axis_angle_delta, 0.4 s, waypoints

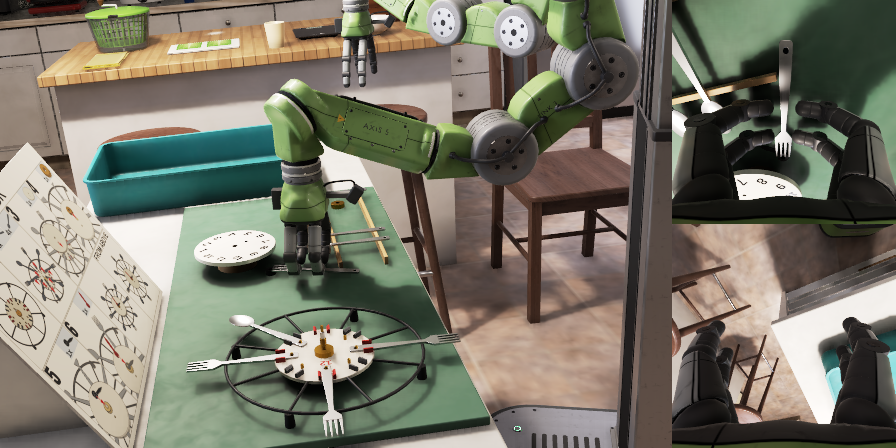R 516 -465 985, 0 0 -100, 0 100 0, 126, tips 18 -74 147, 18 74 147, -18 74 147, -18 -74 147. L 451 302 839, 1 1 -100, -10 100 0, 21, tips 19 18 130, 18 -18 131, -18 -18 131, -18 18 131. Base. Camera 114 1389 1362, 24 -90 -37, -97 -23 -8

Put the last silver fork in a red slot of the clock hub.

right position: 0.0 0.0 0.0; index: 0.0 0.0 0.0; middle: 0.0 0.0 0.0; ring: 0.0 0.0 0.0
left position: 0.0 0.0 2.4; rotation: -0.27 0.84 -0.47 0.1; gripper: 2.1; thumb: 0.0 0.0 0.0; index: 0.0 0.0 0.0; middle: 0.0 0.0 0.0; ring: 0.0 0.0 0.0
base: 0.0 0.0 0.0
